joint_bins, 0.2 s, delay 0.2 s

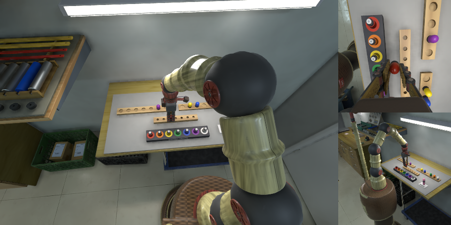R joints -23 8 31 99 -1 42 -73, 507 201 119, 0 -1 -100, 99 12 0, 25. Torso joints 288. Camera 48 196 861, 55 2 -83, 3 -100 0

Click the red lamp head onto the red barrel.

110 127 128 129 128 128 146 1 128
